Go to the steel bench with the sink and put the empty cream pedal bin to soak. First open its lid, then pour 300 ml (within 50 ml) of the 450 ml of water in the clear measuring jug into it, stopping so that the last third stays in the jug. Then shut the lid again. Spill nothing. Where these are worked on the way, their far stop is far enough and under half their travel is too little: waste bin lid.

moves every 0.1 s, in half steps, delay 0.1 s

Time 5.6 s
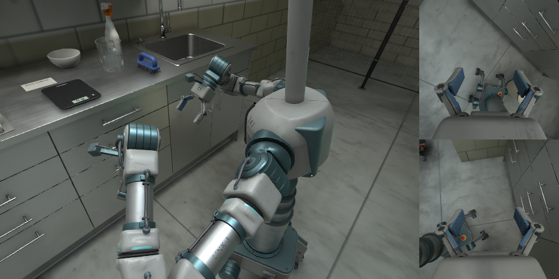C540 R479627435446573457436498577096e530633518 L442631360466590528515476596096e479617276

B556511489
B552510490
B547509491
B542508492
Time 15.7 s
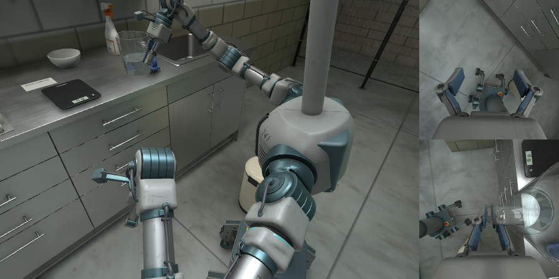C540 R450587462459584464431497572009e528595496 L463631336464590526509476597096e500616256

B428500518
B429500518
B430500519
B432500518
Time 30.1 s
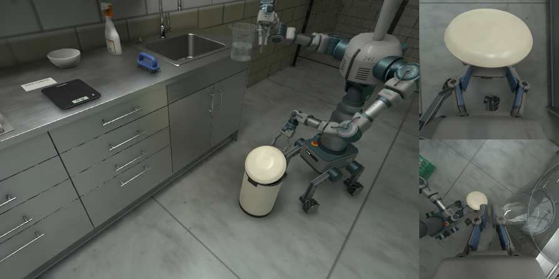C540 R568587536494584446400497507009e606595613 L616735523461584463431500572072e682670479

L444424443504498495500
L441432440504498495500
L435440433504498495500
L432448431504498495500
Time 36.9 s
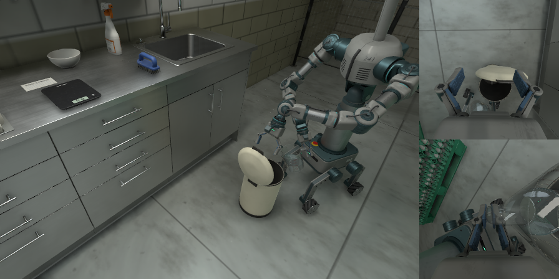C540 R661734507534576445409542501009e644679616 L578689463473593474430500571096e670638457

R497492501499500502500 L503496503
hold
hold
hold
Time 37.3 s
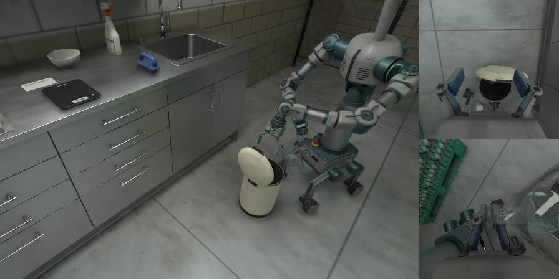C540 R660733507535576445409542501009e644679616 L578689463473593474430500571096e670638457

R493492501500500496500
R482488501499500487500
R470486500500500480500
R465482500500500476500
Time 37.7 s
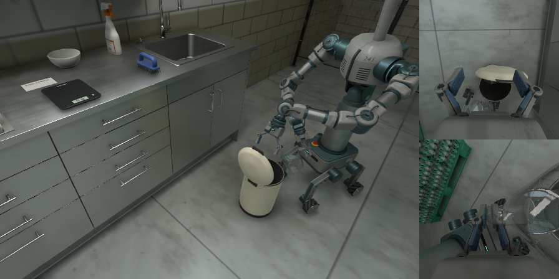C540 R657732507544572445415552501009e642678614 L578689463473593474430500571096e670638457

R463480499499502471500
R465480500499502471500
R467482501499500473500
R471484502499502478500
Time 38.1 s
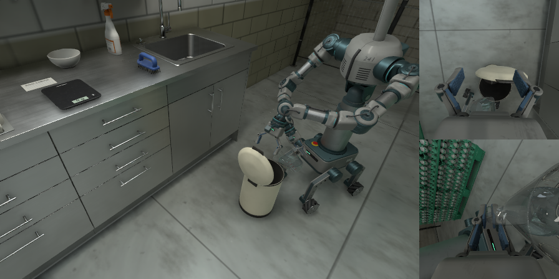C540 R650730506558560445429570501009e640677611 L578689463473593474430500571096e670638457

R476486500499502482500
R480488502500500485500
R481490503500500485500
R482492501500502485500
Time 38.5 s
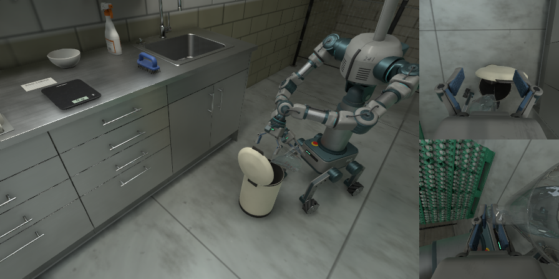C540 R645728506568549445441581500009e640676606 L578689463473593474430500571096e671638457

R484494502499502487500
R486494503499500487500
R484496502501500487500
R485494500500500489500
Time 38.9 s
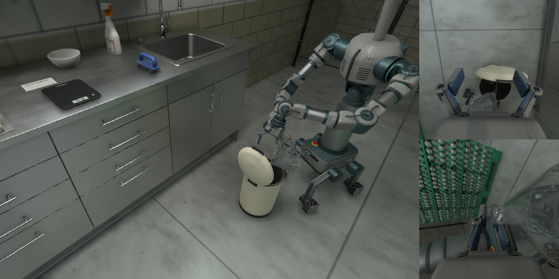C540 R641728506573540445452588501009e639675601 L578689463473593474430500571096e671638457

R486496503500500491500
R488496503498500488500
R488496503500500489500
R489494500501500494500
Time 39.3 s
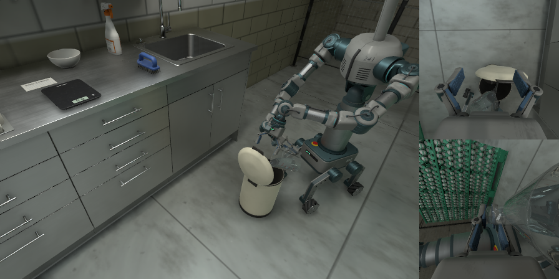C540 R638728506577532445462592500009e639674595 L578689463473593474430500571096e671638457

R496494500499500497500
hold
hold
hold
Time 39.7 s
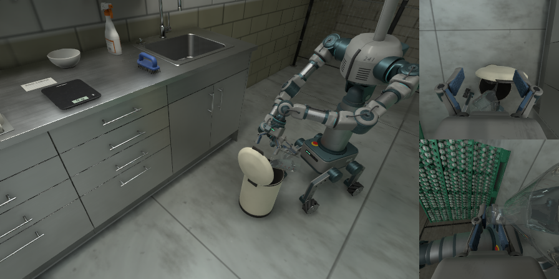C540 R636728506578530445464593500009e638673591 L578689463473593474430500571096e671638457

hold
hold
hold
hold
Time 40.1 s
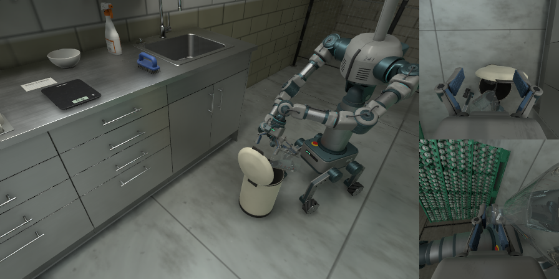C540 R636728506578531445463593500009e638673591 L578689463473593474430500571096e671638457

hold
hold
hold
hold
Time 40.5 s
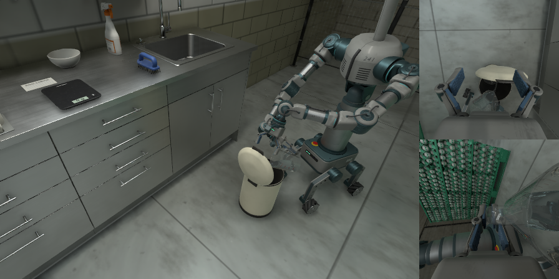C540 R636728506578531445463593500009e638673591 L578689463473593474430500571096e671638457

hold
hold
hold
hold
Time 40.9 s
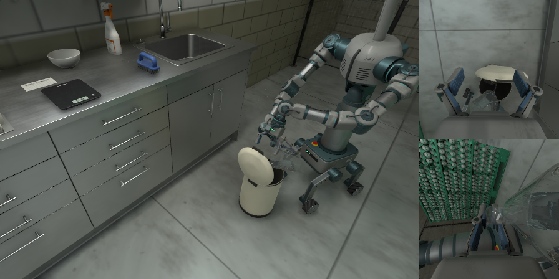C540 R636728506578531445463593500009e638673591 L578689463473593474430500571096e671638457

hold
hold
hold
hold
